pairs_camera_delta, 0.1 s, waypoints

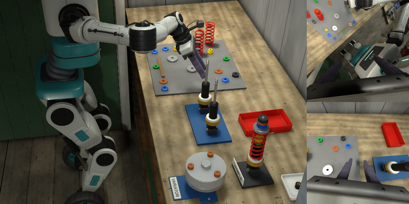R 205 -126 1808, 50 71 50, -8 61 -79, 44. L -120 -591 1807, -21 94 28, -36 20 -91, 128. Base. Camera 1124, -1 -78 -62

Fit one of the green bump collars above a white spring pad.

R: position x=+53 y=-50 z=+74 rotation rx=+0.3 ry=-2.8 rz=-2.3 | L: position x=+0 y=+0 z=+0 rotation rx=+0.0 ry=-0.2 rz=+0.1 | base forward=+0 left=+0 turn_left=+0.0
